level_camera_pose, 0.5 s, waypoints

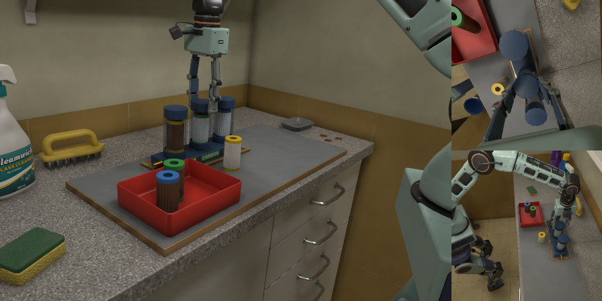R -42 227 917, 0 100 0, -74 0 67, 57. Base. Camera 1268, 3 36 93, 100 -7 0
R490557479500600500426500567057 B500500500

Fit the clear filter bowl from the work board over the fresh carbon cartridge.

R490557478501600500526500596047
